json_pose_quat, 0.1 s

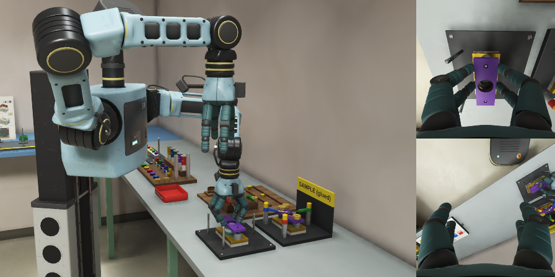R 389 -272 381, 0 0 -100, 0 100 0, 112, tips 19 -66 131, 19 66 131, -19 66 131, -19 -66 131. L 376 65 67, 0 -1 -100, 85 53 0, 35, tips 19 26 130, 19 -25 131, -19 -25 131, -19 26 131. Base. Camera 509 -1156 566, -16 97 -20, 99 16 1
{"right": {"position": [0.389, -0.272, 0.381], "rotation": [0.001, 0.000, -1.000, -0.001], "gripper": 0.112, "thumb": [0.019, -0.066, 0.131], "index": [0.019, 0.066, 0.131], "middle": [-0.019, 0.066, 0.131], "ring": [-0.019, -0.066, 0.131]}, "left": {"position": [0.376, 0.065, 0.067], "rotation": [0.004, 0.484, 0.875, -0.002], "gripper": 0.035, "thumb": [0.019, 0.026, 0.130], "index": [0.019, -0.025, 0.131], "middle": [-0.019, -0.025, 0.131], "ring": [-0.019, 0.026, 0.131]}, "base": [0.000, 0.000, 0.000]}

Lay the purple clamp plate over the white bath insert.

{"right": {"rotation": [0.001, 0.000, -1.000, 0.000]}, "left": {"position": [0.376, 0.065, 0.058], "gripper": 0.020, "thumb": [0.019, 0.017, 0.128], "index": [0.019, -0.009, 0.126], "middle": [-0.019, -0.009, 0.126], "ring": [-0.019, 0.010, 0.126]}}
